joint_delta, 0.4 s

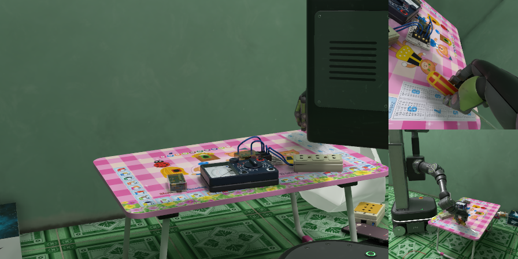R joints 102 58 -48 47 -94 81 56, 322 -592 346, 11 4 -99, 93 34 11, 22, tips 16 30 113, 25 68 114, 7 69 114, -12 46 56, -26 44 51. Torso joints 276. Camera -175 918 766, 47 -85 -26, -88 -47 -5

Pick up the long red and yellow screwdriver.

R522493482512497502500485t502517494i500493499m500492497r500500500l500500500 T470
